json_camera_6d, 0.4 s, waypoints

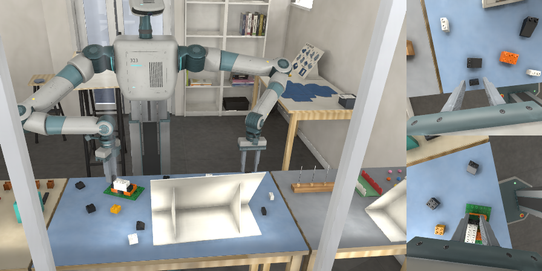R -413 188 1505, -3 89 46, 30 -43 85, 31. L 226 164 1653, -4 89 45, -99 3 -14, 52. Base. Camera 934, 3 -89 -45
{"right": {"position": [-0.413, 0.188, 1.505], "rotation": [-0.953, -0.166, 0.255, 0.302, -0.427, 0.852], "gripper": 0.031}, "left": {"position": [0.226, 0.164, 1.653], "rotation": [0.139, 0.449, -0.882, -0.990, 0.030, -0.141], "gripper": 0.052}, "base": [0.000, 0.000, 0.000]}

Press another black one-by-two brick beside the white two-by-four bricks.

{"right": {"position": [-0.409, 0.195, 1.506], "rotation": [-0.953, -0.166, 0.255, 0.302, -0.427, 0.852], "gripper": 0.000}, "left": {"position": [0.227, 0.165, 1.653], "rotation": [0.139, 0.449, -0.882, -0.990, 0.030, -0.141], "gripper": 0.052}, "base": [0.000, 0.000, 0.000]}
